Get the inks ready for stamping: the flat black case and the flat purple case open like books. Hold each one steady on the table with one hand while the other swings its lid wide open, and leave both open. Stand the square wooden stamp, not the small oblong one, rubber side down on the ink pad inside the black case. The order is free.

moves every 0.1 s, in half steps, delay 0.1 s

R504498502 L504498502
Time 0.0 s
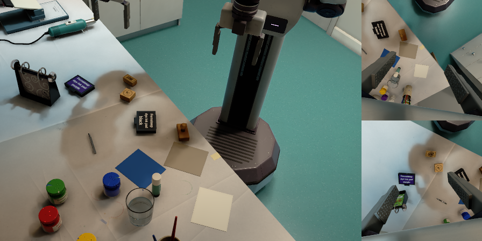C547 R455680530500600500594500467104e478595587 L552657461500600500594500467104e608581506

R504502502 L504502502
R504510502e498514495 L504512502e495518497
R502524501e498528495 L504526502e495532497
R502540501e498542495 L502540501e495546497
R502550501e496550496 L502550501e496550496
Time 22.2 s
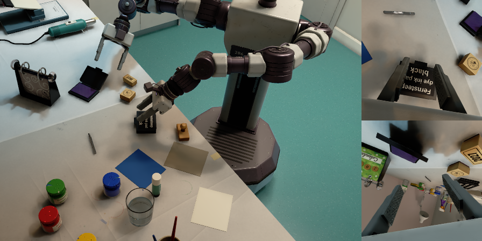C547 R450724525475560424585552512082e475712630 L481737475432573495493500600047e591673477

R547494463517438560500 L504498502
R547496463516436559500e485478481
R549498464513436560500e486478482
R548500466513436560500e486478484
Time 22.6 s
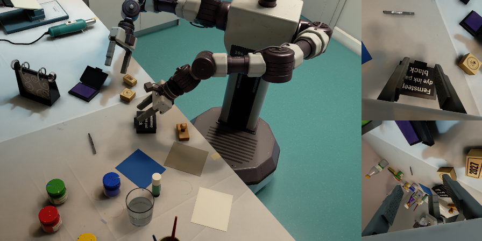C547 R458723518483561422547574548082e472708626 L481737476432573495493500600047e591673477

R546504465510436561500
R547506463508436560500e483492471
R547508463507436559500e485496472
R546510465505436558500
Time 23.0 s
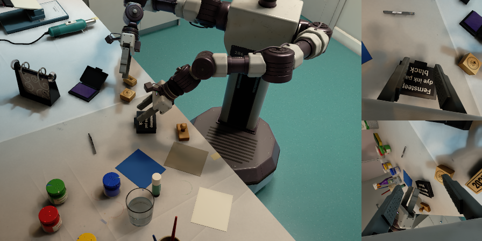C547 R467725511492561421493579562082e469705622 L481737475432573495493500600047e591673477

R546514465503436562500
R546518465501436561500
R548520466499436562500
R546522465498436559500
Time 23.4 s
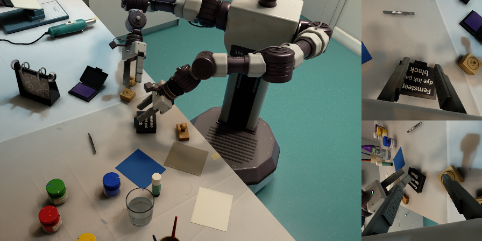C547 R476728503502562421436561546082e466702616 L481737476432573495493500600047e591673477

R546526465495436560500
R545528467493438559500
R542530469491444554500
R537528476492452547500
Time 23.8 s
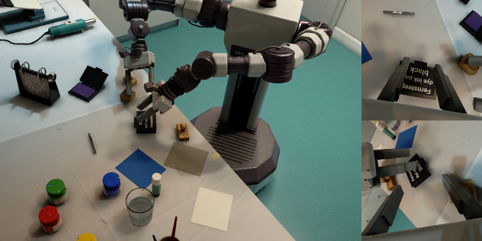C547 R484734496510561422406531512082e463698611 L481737475432573495493500600047e591673477

R527520482494464535500
R519514489496474522500
R512506495499486511500
hold
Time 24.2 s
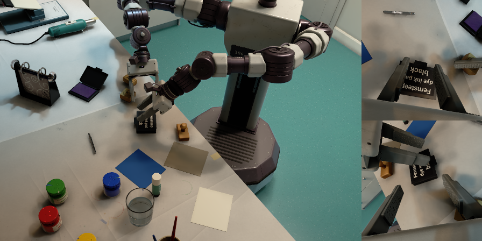C547 R488737493515561422401515494082e462697609 L481737475432573495493500600047e591673477

R502498501499500502500
hold
hold
hold
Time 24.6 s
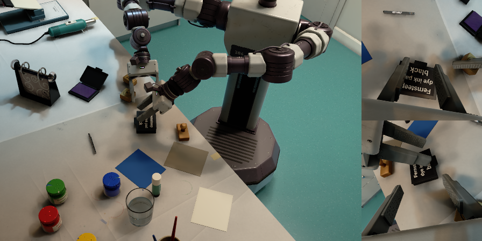C547 R488738493514561422401514493082e462696609 L481737476432573495493500600047e591673477

R504498502 L497504501
L490512502
L481524502
L475532501
R502498501 L478534500
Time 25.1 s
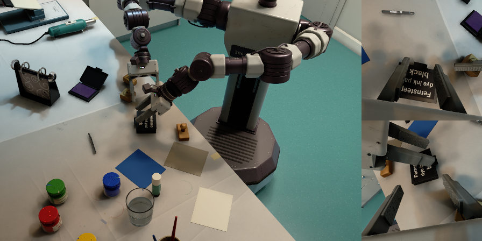C547 R488738493514561422401514493082e462696609 L479739476432573495493500600047e589675478

R504500497 L479528501
R504510488 L488518501
R506520478 L495510502500500500476
R505526471
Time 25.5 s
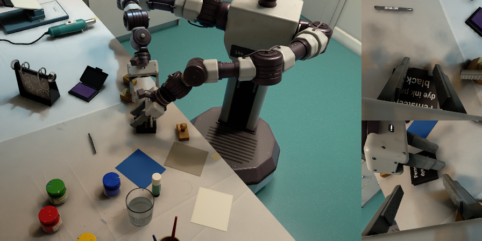C547 R488739492515561422401514493082e462695607 L474746476432573495493500600047e584680481

R507526468
R505522471
R504514478 L504498502
R503506486
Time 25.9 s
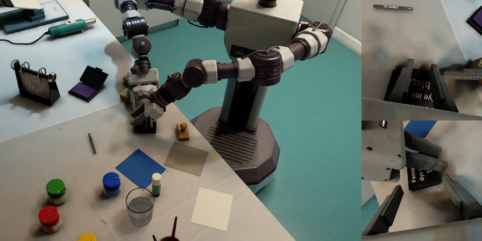C547 R489744486514561422401514493082e460691600 L474746475432573496493500600031e584680481

R502502492
hold
L502498501499500502490
hold
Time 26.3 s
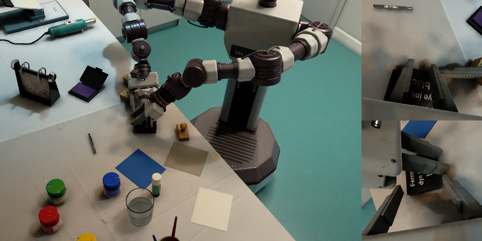C547 R489745484515561422401514493082e459690599 L474746476432573496493500600030e584680481

R504498502500500500480
hold
hold
hold
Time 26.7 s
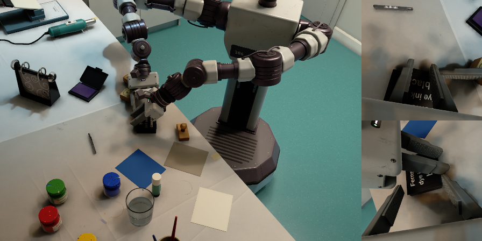C547 R489745485515561422401514493075e459690599 L474746476432573496493500600030e584680481

hold
hold
hold
hold
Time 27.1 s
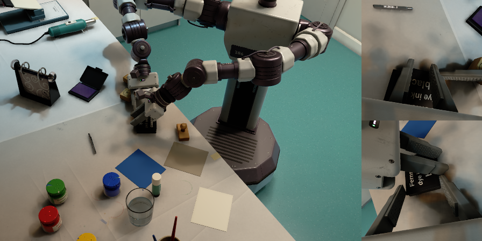C547 R489745484514561422401514493070e459690599 L474746476432573496493500600030e585680481

hold
hold
R504498502500500500490
hold
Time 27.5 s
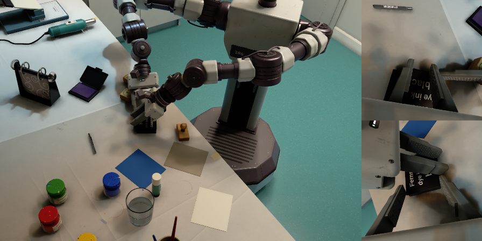C547 R489745484514561422401514493070e459690599 L474746476432573496493500600030e585680481

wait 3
R504502502
R504506502502500501500 L502496501
R504510502 L502492501502500501500
R504512502 L504486502
L504478502504500500500
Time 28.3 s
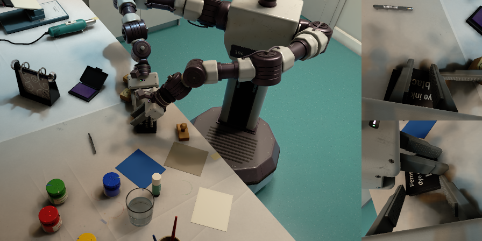C547 R489745484514561422401514493069e459690599 L474746476432573496493500600030e585680481

L505472503
R502512505 L509462504
R502512505507500499500e498486490 L514456503503498499500e505484498
R500510504506502501500e499486488 L526442502e512466493
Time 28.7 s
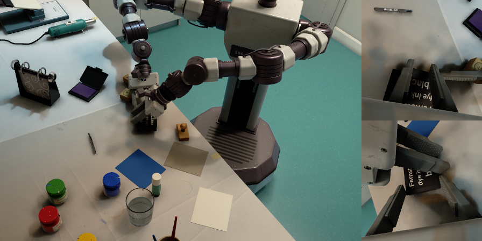C547 R489745484514560421401513492070e459690599 L475742475432573496493499600020e585678481

R502508501 L531458504501500494500e515464496
L522472500e509470500
R501506503 Le501490503
hold
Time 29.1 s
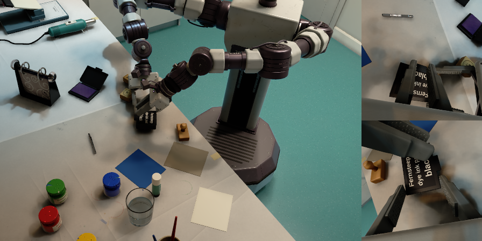C547 R489745484514561422401513493069e459689598 L479734476434575497493498600021e588672480

L504500502500500500503
L504500502500500500503
hold
R502498501500500500500 L502498501
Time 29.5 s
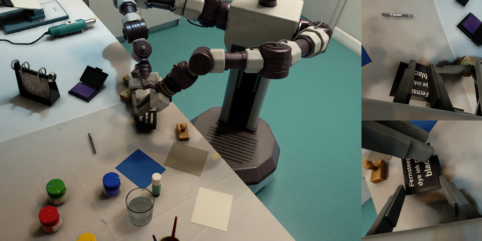C547 R489745484514561422401513493069e459689598 L479735476434575497493498600024e589671479

hold
hold
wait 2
L508506502499500502500
L513514502498500504500
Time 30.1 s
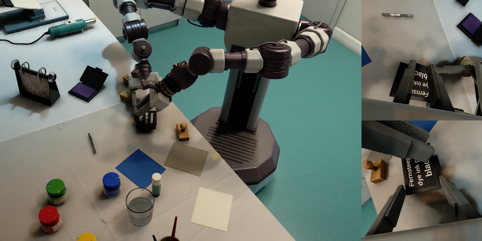C547 R489745484514561422401513493069e459689598 L479735476434575497493498600024e588671480

L517526502496500503500
L518530500496500504500
R502500501 L515530501
L509526500
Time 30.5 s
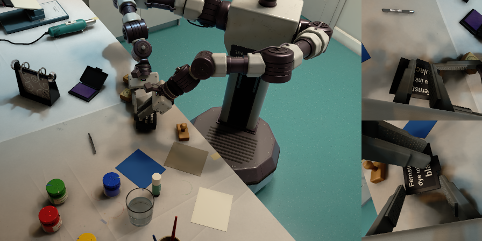C547 R489745484514561422401513493069e459689598 L482740476432573495493500600024e592675476

L504522497
R502502501 L503524499
R502502501498500499500 L502518501
hold
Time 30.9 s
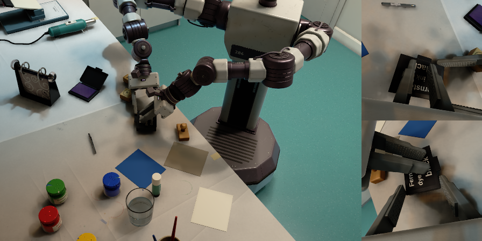C547 R489745484514561422401513493069e459688598 L482743475432573495493500600024e592677475

L501494503
L500482504500500500540
L500478504500500500540
L503482504500500500540
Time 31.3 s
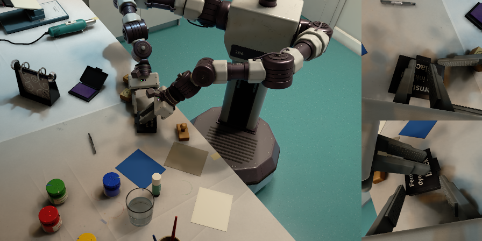C547 R489745484514561422401513493069e459689599 L482743476432573495493500600025e592677475

L505488503500500500540
L506490501500500500540
L506490501500500500540
L505492503500500500540
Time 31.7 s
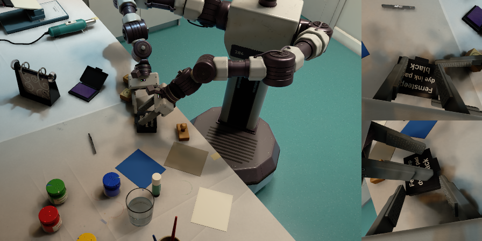C547 R489745484514561422401513493069e459689599 L482741476432573495493500600058e592675475

L504492502500500500537
L504494502
hold
hold
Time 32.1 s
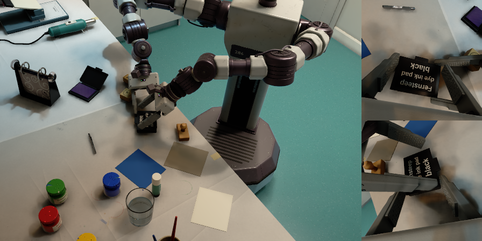C547 R489745484514561422401513493069e459689599 L483740476432573495493500600094e593674475

hold
R504502502503500499500 L502500501501500494500
R502502501507500499500 L503504499502502487500
R502502501507500499500 L504506502501502480500
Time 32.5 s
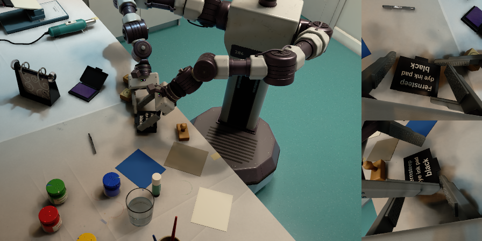C547 R489745484514561422401513493069e459689598 L483740476433574495493500600104e592674476

R502502501507500499500 L504508500502500479500
L504508502500500482500
L504510502501500489500
L504512502
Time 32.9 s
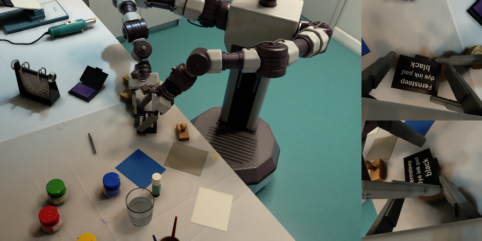C547 R489745484514564424401514494069e459686596 L483741476442582496494500600104e586672482

L503514499
L502512501
L502508501
hold
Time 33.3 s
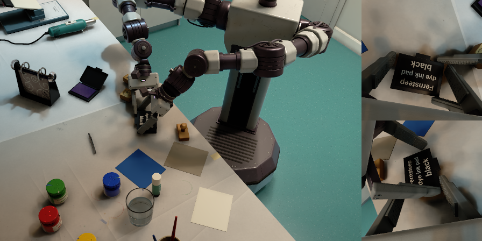C547 R489745484514564424401514494069e459686596 L483744476444583497494500600104e585673482

hold
L502498501500500500485
hold
hold
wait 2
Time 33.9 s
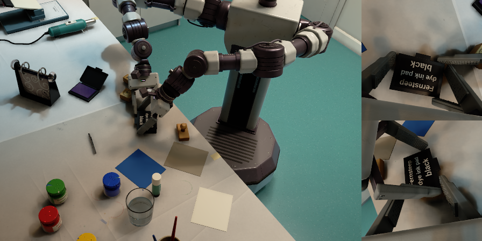C547 R489745484514564424401514494069e459686596 L483744476444583497494500600104e585673482

hold
hold
hold
hold
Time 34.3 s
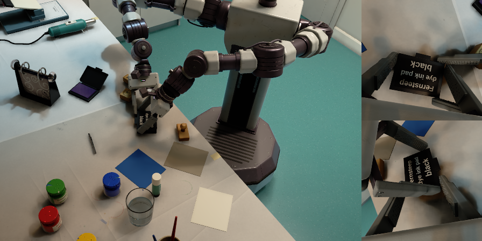C547 R489745484514564424401514494069e459686596 L483744476444583497494500600097e585673482

hold
hold
hold
L504498502500500500490
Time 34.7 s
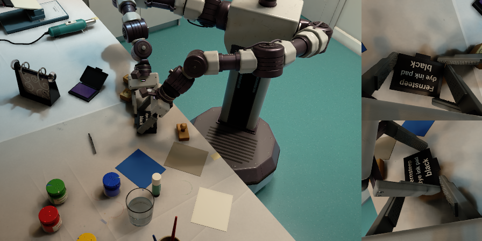C547 R489745484514564424401514494069e459686596 L483745476444583497494500600096e585673482

hold
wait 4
R502506501503502499500
R502510501 L504496502
R504514502 L504492502502500501500
